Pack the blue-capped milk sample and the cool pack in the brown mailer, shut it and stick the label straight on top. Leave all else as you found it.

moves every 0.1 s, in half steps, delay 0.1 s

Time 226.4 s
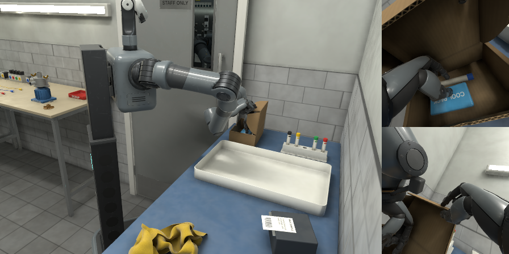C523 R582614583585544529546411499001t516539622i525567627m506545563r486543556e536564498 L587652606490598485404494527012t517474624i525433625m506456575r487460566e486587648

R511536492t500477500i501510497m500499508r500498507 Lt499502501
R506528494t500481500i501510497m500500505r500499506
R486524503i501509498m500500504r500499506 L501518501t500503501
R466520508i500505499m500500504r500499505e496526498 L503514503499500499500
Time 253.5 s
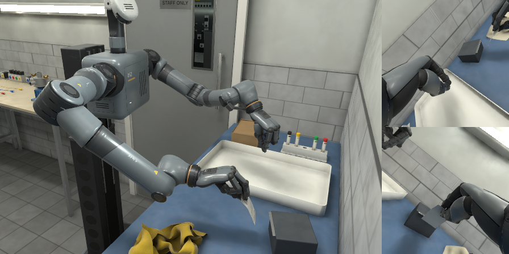C523 R541620420570568480567427487000t517540623i524553625m506552624r486542556e422555416 L572612475508599491437512577000t515459623i524451624m506456572r487460564e512594578

R517486570497534489500m500496498r500501500 L536496427503522506500i500502499m500500497e492410405
R518494577497536489500 L525496448501516504500r500499498e482426420
R518492577496536490500e576562510 L516496471500508503500r500499499e483444444
R518490580496536490500e586568520 L507498487e488472473
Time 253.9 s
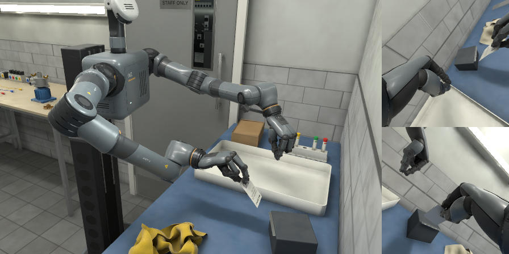C523 R544617434568563462556422473000t517540623i524553625m506553624r486543556e429562417 L579612461502600494448506585000t516460623i524450624m506456569r487459561e512574558

R519490581496536490500e593574533
R520492578497536489500 Lr500500501
R521490577497536489500
R521492577496536490500 Lt501498499
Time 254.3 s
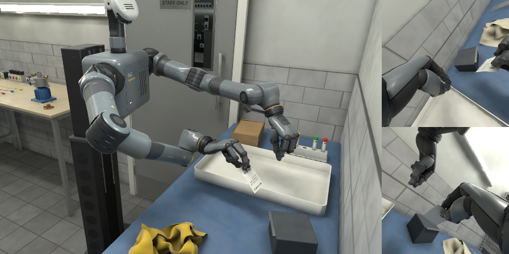C523 R548615450559557443541418461000t517540623i524553625m506553624r486543556e448578423 L580611460502600493448507585000t516460623i524450624m506456568r487459561e511570554

R520490575496534490500
R520488578497534489500e559590599
R520488575497534489500e526624625
R516494565497532491500e508618636
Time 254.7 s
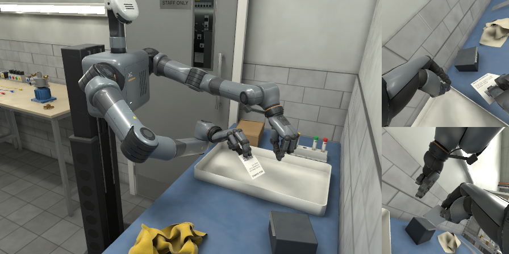C523 R552612467547551428524414454000t517540623i524553625m506553624r486543556e465594441 L580611460502600493448507585000t516461623i524450624m506456568r487459561e511570554

R513496551497528491500e506580625
R511496537497520494500e508544589
R505498523497512497500e506520555 L500500500
R501500510e501508524
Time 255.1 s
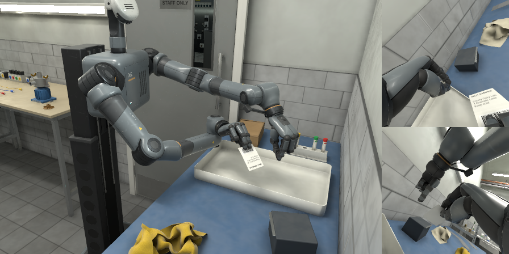C523 R554611476536549420511413452000t517540623i524553625m506553624r486543556e467613467 L580611461502600493448507585000t516461623i524450624m506456568r487459561e511570554

hold
hold
B496500500
B486500501
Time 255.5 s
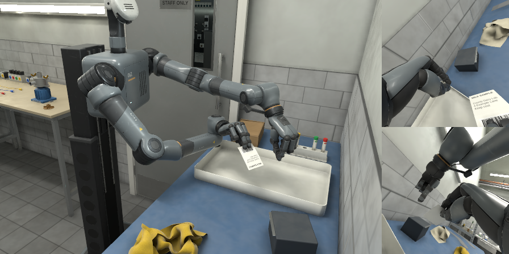C523 R554611477534548419510413452000t517540623i524553625m506553624r486543556e467614470 L580611460502600493448507585000t516461623i524450624m506456568r487459561e511570554

B472500501
R491494503500500497500m500497499 B458500503
B448500504
B443499504
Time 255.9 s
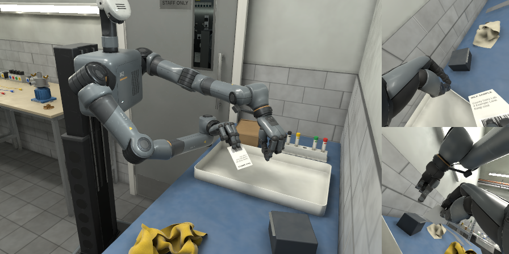C523 R541612480534548419510413452000t517540623i524553625m506553624r486543556e456614473 L567612463501600493448506585000t516461623i524450624m506456568r487459561e500570557

B442499504
R503500500 B446499502
B454500500
B467500500
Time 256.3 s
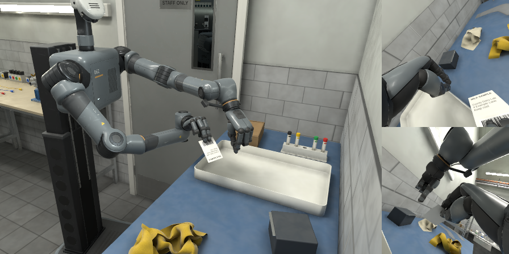C523 R517611489535548420509413452000t517540623i524553625m506553625r486543556e433614480 L542611471502600493448507585000t516461623i524450624m506456568r487459561e476570564

B481500500
B494500503
B502500511
B504500525
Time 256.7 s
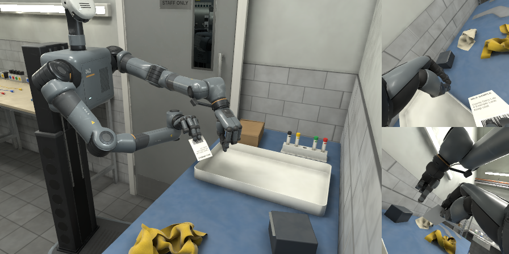C523 R510610491536548420510413452000t517540623i524553625m506553625r486543556e424614482 L536611474502600493447507584000t516461623i524450624m506456568r487459561e467571567

R504502502 L506502503 B504500539
L498496507 B505500552
R497496508 B506500561
B506500569
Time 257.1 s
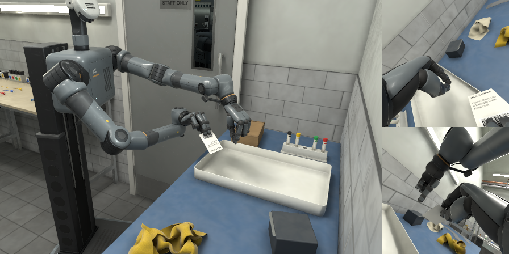C523 R519611505544548424515413453000t517540623i524553625m506553625r486543556e434614488 L547611492503600494438507579000t516461623i524450624m506456568r487459561e468570577

L503502503 B507500572
B507500573
Lt501497499 B507500570
B506500565
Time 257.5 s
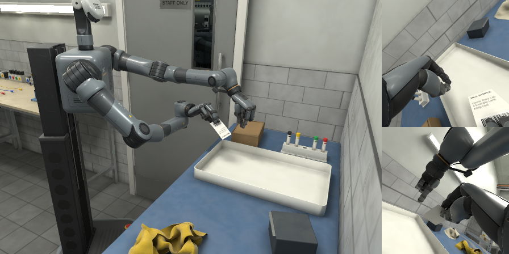C523 R532611542561548437526413458000t517540623i524553625m506553625r486543556e451614503 L562612536504600494421507561000t516461623i524450624m506456568r487459561e465571597

B505500557
B504500546
L500500494 B503500533
R499500496 B502500519
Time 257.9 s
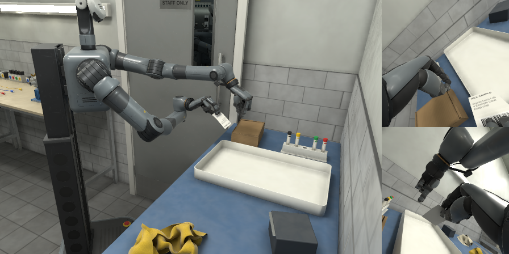C523 R534611568570548447532413463000t517540623i524553625m506553625r486543556e462614517 L565611566505600495412507548000t516461623i524450624m506456568r487459561e459571613

B503500507
R500498494 L499498493 B511500504
R502500496 L502500496 B524500508
B537500516
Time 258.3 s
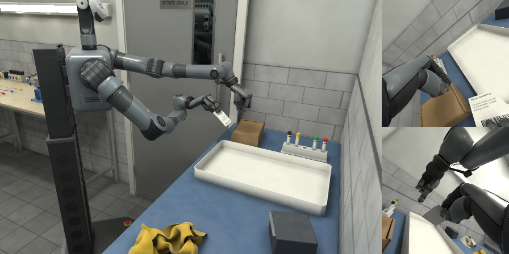C523 R536610572572548450533413464000t517540623i524553625m506553625r486543556e465614520 L567610571506600495411507546000t516461623i524450624m506456568r487459561e459571615

B546501522
R508506509 L508508509 B552501525
B555501524
B552501522
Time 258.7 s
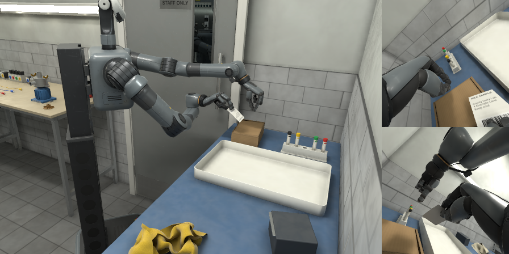C523 R556611589575548454535413466000t517540623i524553625m506553625r486543556e485614531 L587612590505600495408507540000t516461623i524450624m506456568r487459561e474570625

B544501519
R497496497 L496496496 B534501515
B522500508
hold
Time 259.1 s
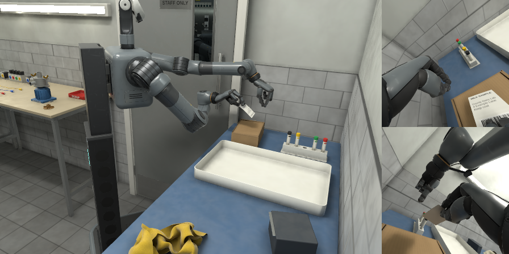C523 R572611605577548458537413468000t517540623i524553625m506553625r486543556e506614543 L602612607505600495406507534000t516461623i524450624m506456568r487459561e488570637

hold
hold
R497498497
hold
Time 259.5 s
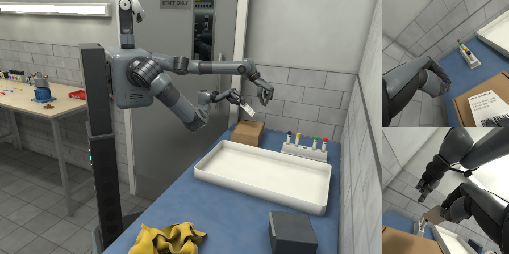C523 R571610604577548458537413468000t517540623i524553625m506553625r486543556e508614545 L602611606506600496406507535000t516461623i524450624m506456568r487459561e490570638

hold
hold
hold
hold
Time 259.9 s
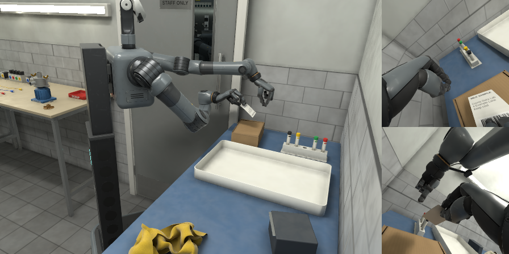C523 R572611604577548458537413468000t517540623i524553625m506553625r486543556e508614544 L602611607506600496406507534000t516461623i524450624m506456568r487459561e490571638

hold
R503506500t501509497 L496508496500500503500
R504514499497498500500e489510497 L490518487503500506500
R504524496494496503500e479518492 L481534474504502510500
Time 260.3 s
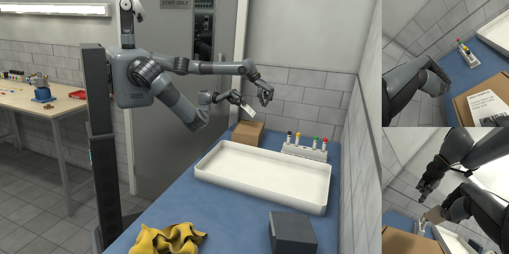C523 R572612604577548458537413469000t517540623i524553625m506553625r486543556e508614544 L602612606504600496406506534000t516461623i524450624m506456568r487459561e490571638

R507534493493494504500e475522488 L471546464505502514500e500502483
R509544492490492504500e473522487 L468554461507502516500e499500487
R511552492487490504500e473524484 L470554465507502513500e500502492
R510552493490490504500e473520487 L472552477503502509500e498510507
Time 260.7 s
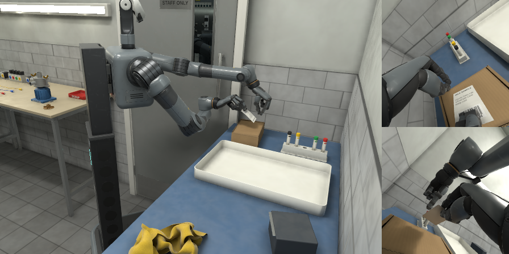C523 R574620603578547459541412477000t517540623i524553625m506553625r486543556e503618542 L595623599494600500407495536000t516461623i524450624m506456568r487459561e490571635

R506548494493492504500e482514490 L478544488501502504500e495516515
R500542500494494503500 L482538495
R496536501 L486530497
R493528501 L490520498
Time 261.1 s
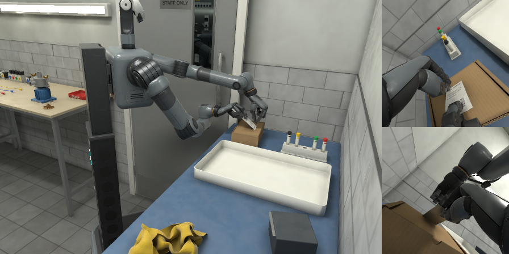C523 R575630602579547460544412484000t517540623i524553625m506553625r486543556e499622540 L591632596491600502407491537000t516461623i524450624m506456568r487459561e489575637

R491524503 L493512498
R494516503499500501500
R496510501
hold
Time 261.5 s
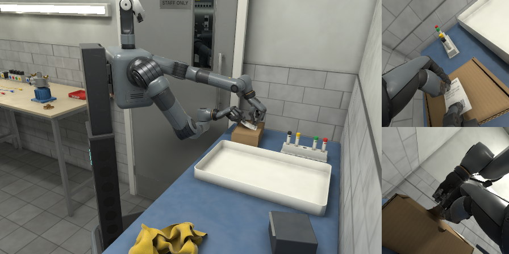C523 R574635603579547460544412484000t517540623i524553625m506553625r486543556e497622541 L589635596491600502407491537000t516461623i524450624m506456568r487459561e488577639

hold
hold
L500504500
L500510500
L501518501i500502499
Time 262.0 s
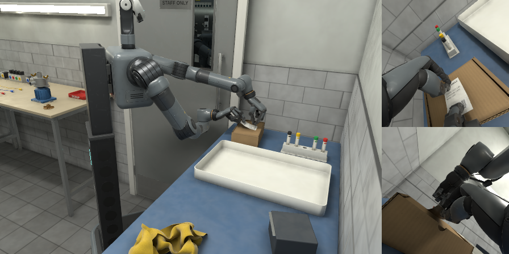C523 R573635603579547460545412484000t517540623i524553625m506553625r486543556e497622541 L590635596491600502407491537000t516461623i524450624m506456568r487459561e488577638

L503526500
L503528500
L501522501
Rt501510497i499491497m500495498 L500518503t502492498i500505499m500500501
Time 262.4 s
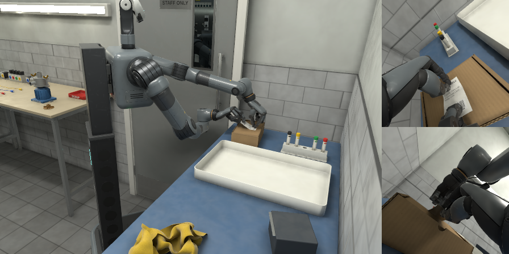C523 R573635603579547460545412484000t517540623i524553625m506553625r486543556e497622541 L590639596492600501407492537000t515462623i524452623m506456568r487459561e488578635

L498514504t503480493i499515493
L498510504500500500500t505470486i498525485m500500498r500500498
L498510504497500494500t506470486i498525484m500500497r500500497
L497508506495498486500
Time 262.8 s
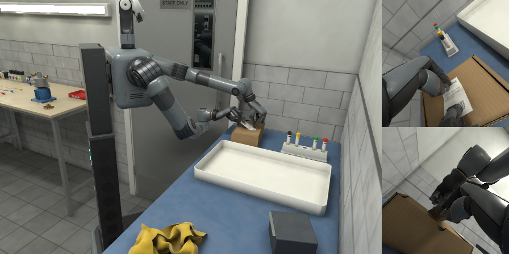C523 R573635603579547460544412484000t516540623i524552625m506553625r486543556e497622541 L590639596492600501407492537000t513459622i523455623m506456569r487459561e488578635

L496504504492500477500t508479490i499517489m500500497r500499498
L494504503489500477500t508482492i499514491m500500497r500499498
L496506501492500483500
L499506501496500490500i499515489m500500498r500499499
